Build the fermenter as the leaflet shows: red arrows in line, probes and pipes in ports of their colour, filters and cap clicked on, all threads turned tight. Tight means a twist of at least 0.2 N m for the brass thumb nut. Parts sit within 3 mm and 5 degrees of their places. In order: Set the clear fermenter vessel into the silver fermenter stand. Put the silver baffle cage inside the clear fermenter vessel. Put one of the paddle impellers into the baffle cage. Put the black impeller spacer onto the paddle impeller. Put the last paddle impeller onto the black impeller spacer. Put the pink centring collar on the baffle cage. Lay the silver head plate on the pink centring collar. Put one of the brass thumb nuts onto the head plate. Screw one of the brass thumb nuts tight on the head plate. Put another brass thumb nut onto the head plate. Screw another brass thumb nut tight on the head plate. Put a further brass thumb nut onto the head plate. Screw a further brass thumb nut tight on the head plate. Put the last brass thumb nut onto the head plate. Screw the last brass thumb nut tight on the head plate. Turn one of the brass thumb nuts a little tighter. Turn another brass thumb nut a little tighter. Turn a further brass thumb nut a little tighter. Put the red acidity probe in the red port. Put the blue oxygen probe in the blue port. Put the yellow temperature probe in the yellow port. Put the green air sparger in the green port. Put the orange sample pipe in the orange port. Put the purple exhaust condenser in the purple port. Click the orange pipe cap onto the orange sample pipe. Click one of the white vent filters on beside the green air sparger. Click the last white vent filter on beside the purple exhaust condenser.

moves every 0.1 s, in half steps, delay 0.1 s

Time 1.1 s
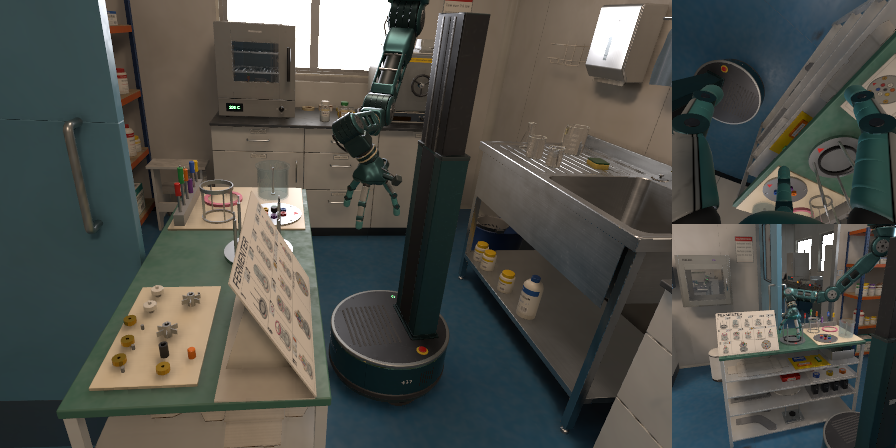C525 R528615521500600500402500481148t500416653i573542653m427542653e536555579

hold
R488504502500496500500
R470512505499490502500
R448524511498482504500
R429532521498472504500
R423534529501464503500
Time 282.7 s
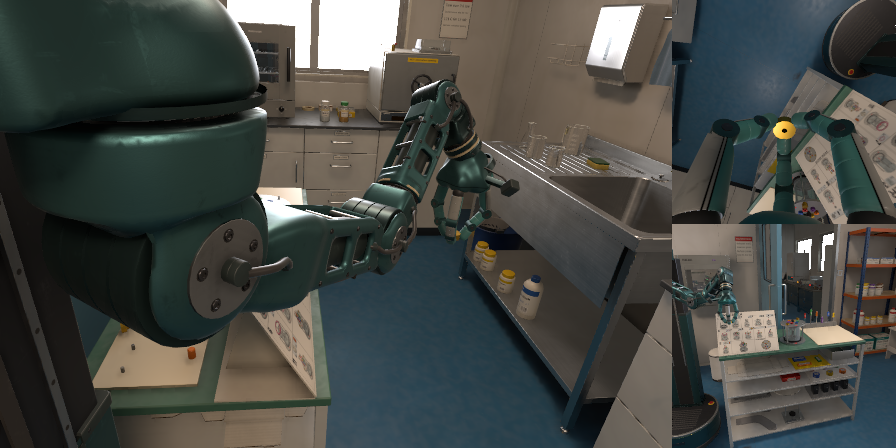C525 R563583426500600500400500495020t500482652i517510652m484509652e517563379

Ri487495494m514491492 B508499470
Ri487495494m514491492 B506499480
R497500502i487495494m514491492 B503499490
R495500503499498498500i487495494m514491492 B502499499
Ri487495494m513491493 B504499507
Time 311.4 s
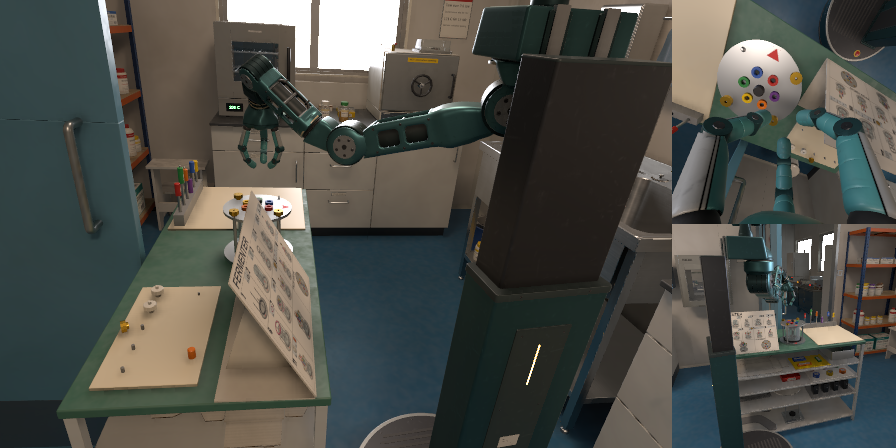C525 R460584526500600500501500400035t500474653i522513652m477513652e514560490

B445503435
B441504432
B439504426
B436505424
B434505422
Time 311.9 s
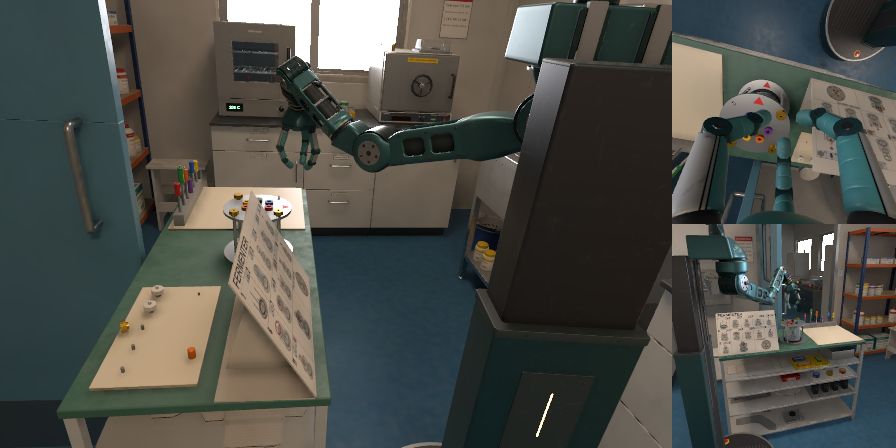C525 R486584527500600500476500403035t500474653i522513652m477513652e529560478

R500500500500502500500 B431505419
B429506417
B427506414
B426506413
B425506413
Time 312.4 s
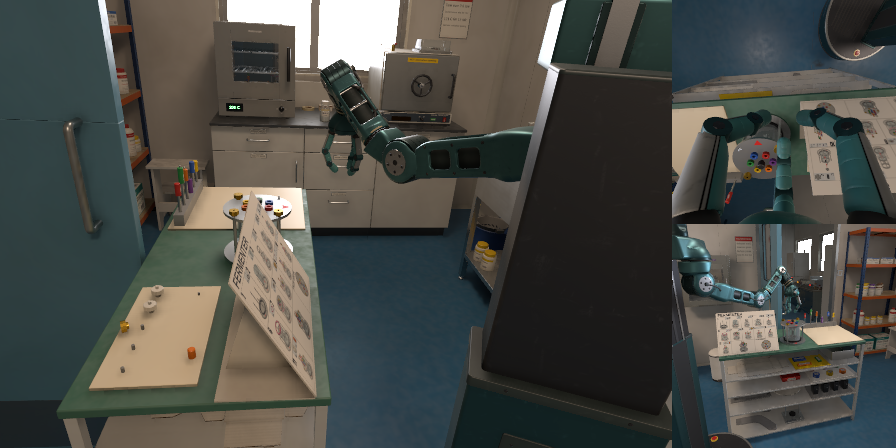C525 R514584520500600500450500413035t500474653i522513652m477513652e541560464

B424507410
B423507409
R499500502 B422507410
B422507410
B423507409
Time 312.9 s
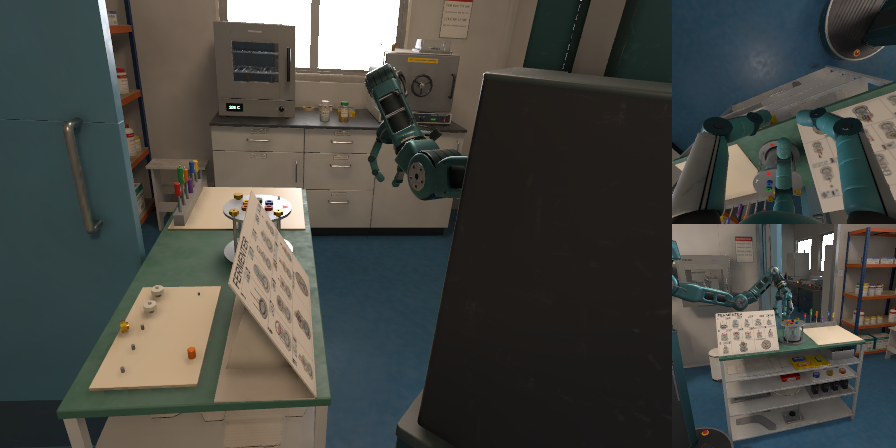C525 R545584500500600500423500436035t500474653i522513652m477513652e551560436

B423507409
R499502502 B423507411
B425507412
B426507413
B427507415
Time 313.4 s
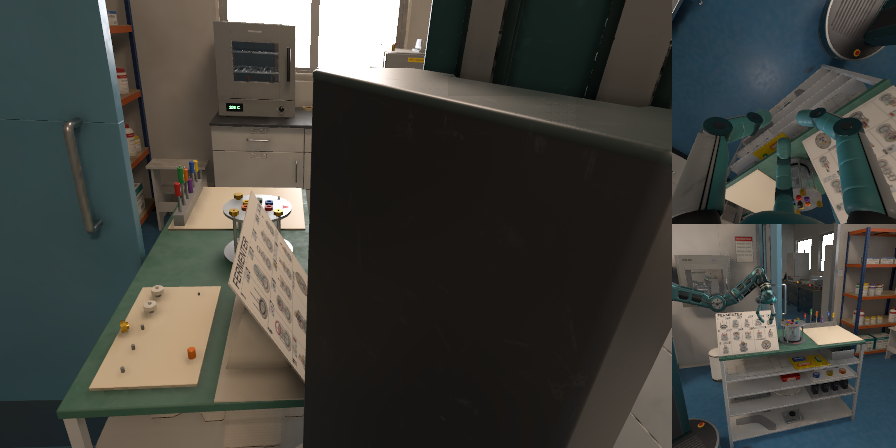C525 R566584474500600500407500464035t500474653i522513652m477513652e552560411

B429506418
B431506421
B434506424
B436505426
B439505431
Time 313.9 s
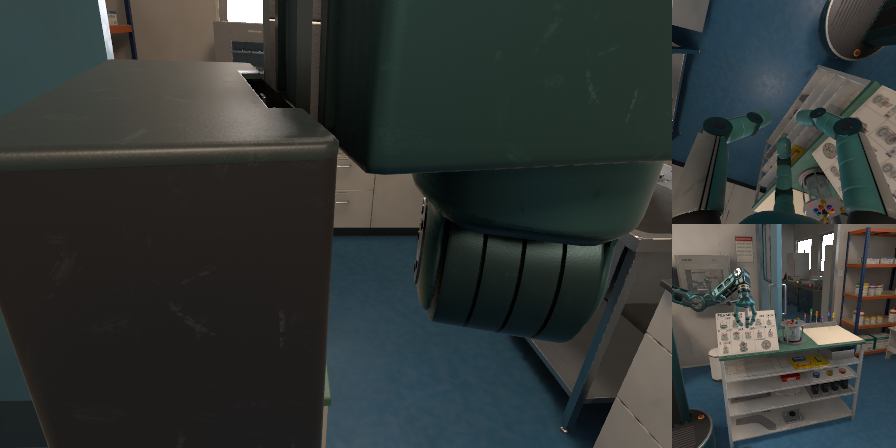C525 R576584448500600500400500490035t500474653i522513652m477513652e546560393

B441504434
R498500502 B444504437
B448504442
B451503446
B455503452
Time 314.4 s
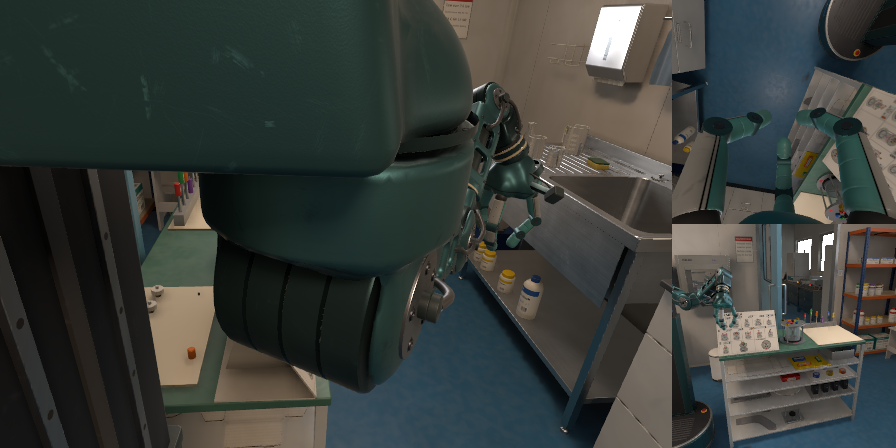C525 R579584421500600500401500517035t500474653i522513652m477513652e535560374

B459502457
B463502461
R501502502 B467501467
B471501470
R501500502500498500500 B475501476
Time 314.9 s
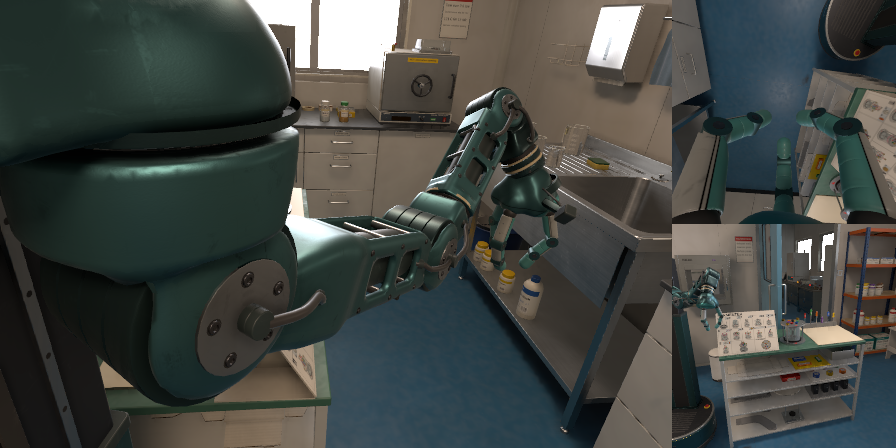C525 R577584405500600500405500531035t500474653i522513652m477513652e526560366

B479500480
B484500486
R500502500 B489500489
B493500492
hold
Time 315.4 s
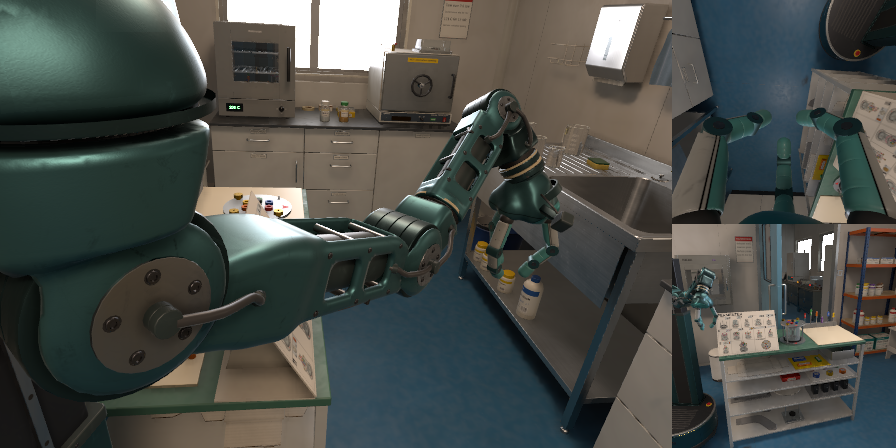C525 R575584401500600500407500536035t500474653i522513652m477513652e522560363

hold
hold
R500500500
hold
hold
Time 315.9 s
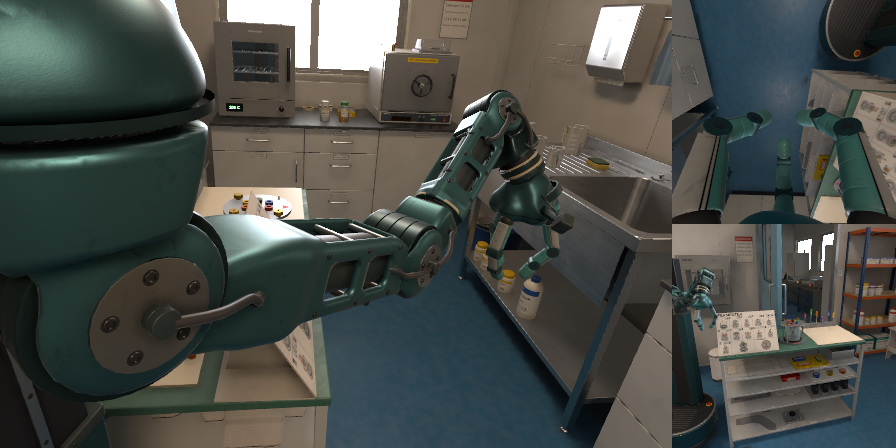C525 R575584400500600500407500536035t500474653i522513652m477513652e521560363

hold
hold
B497500504
B488500512
B476499526
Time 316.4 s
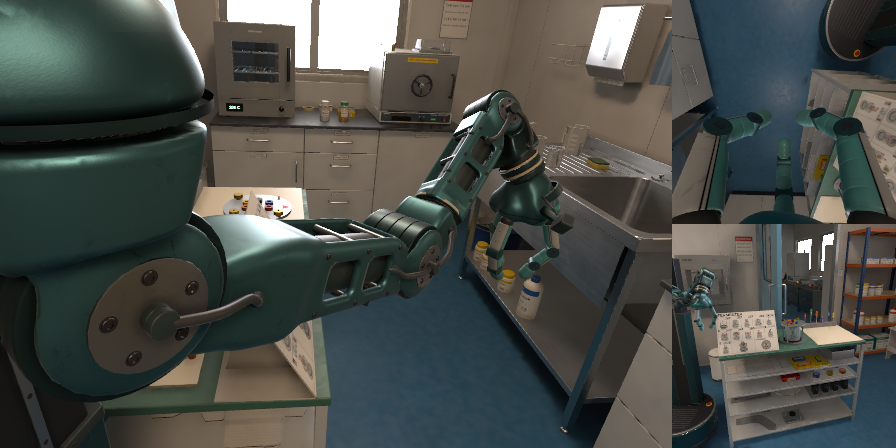C525 R574584401500600500406500535035t500474653i522513652m477513652e520560364

B464499540
R486496507 B453497553
R487496506 B444497561
B438495568
B433495571
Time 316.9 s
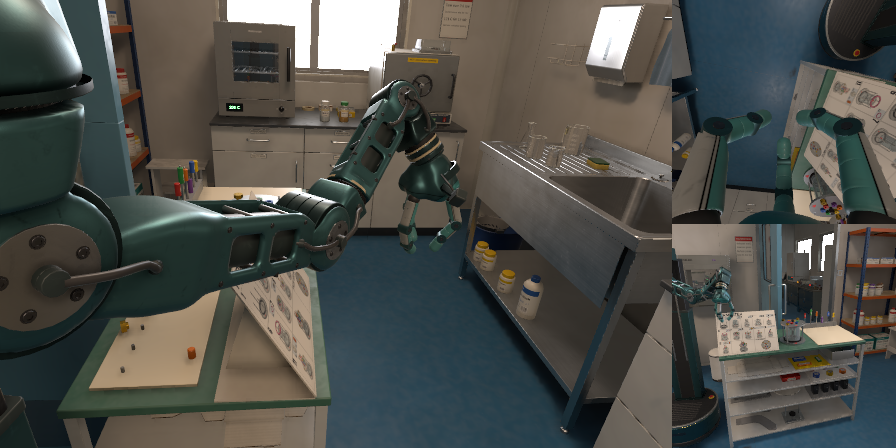C525 R530584425500600500402500519035t500474653i522513652m477513652e484560379

B430494573
B430494571
B433495569
B438495562
B445496555
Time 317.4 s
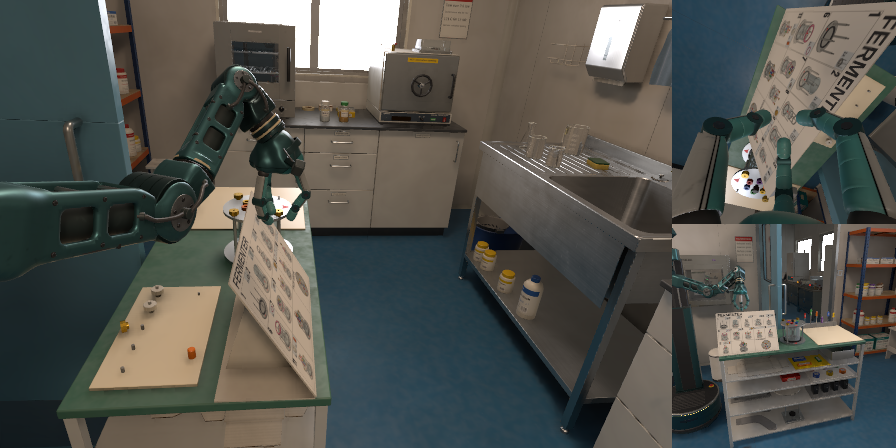C525 R463584444501600500400501494035t500474653i522513652m477513652e431560388

B453497546
B464498533
R508502499 B476498522
B488499511
R512502501 B497499507
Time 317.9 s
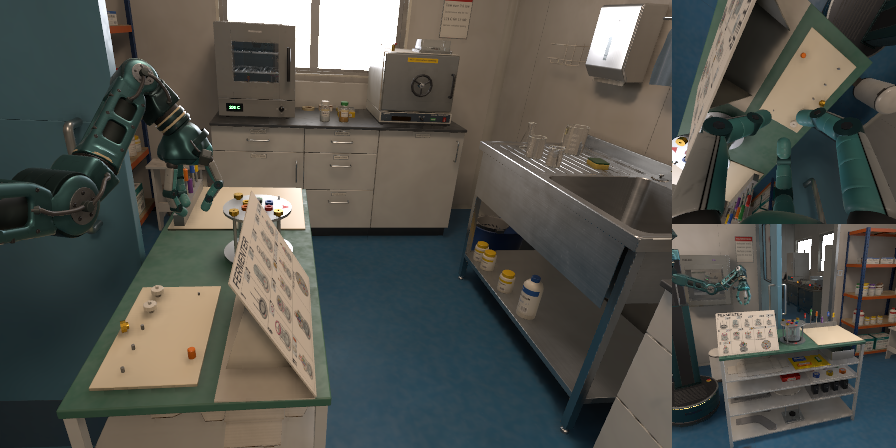C525 R431584447501600500402501482035t500474653i522513652m477513652e405560388

B502499516
R504502500 B505499532
B506499548
B506499559
R494498502 B506499569
